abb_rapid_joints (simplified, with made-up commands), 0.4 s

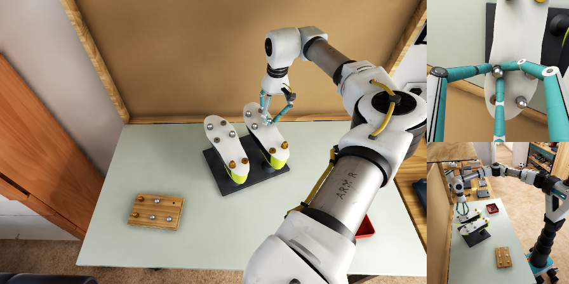R joints 97 58 -106 60 -82 81 107, 611 -477 181, 0 0 -100, 28 96 0, 21, tips 0 -17 199, 15 4 199, -13 12 199. Torso joints 382. Camera 39 -208 852, 61 -6 -79, -19 -98 -7
MoveAbsJ [96.9,58.2,-106.3,60.2,-81.7,81.3,107.5], v10, fine, tool0;
g_MoveTo 21.2;
Set_thumb [0.0,-17.3,199.1];
Set_index [15.0,4.1,198.8];
Set_middle [-13.5,12.2,199.2];
Set_torso [381.9];

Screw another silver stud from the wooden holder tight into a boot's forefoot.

MoveAbsJ [100.2,59.9,-105.3,66.8,-83.0,84.5,101.7], v80, fine, tool0;
g_MoveTo 22.9;
Set_thumb [0.0,-18.3,199.1];
Set_index [16.2,6.9,198.8];
Set_middle [-15.4,10.9,199.3];
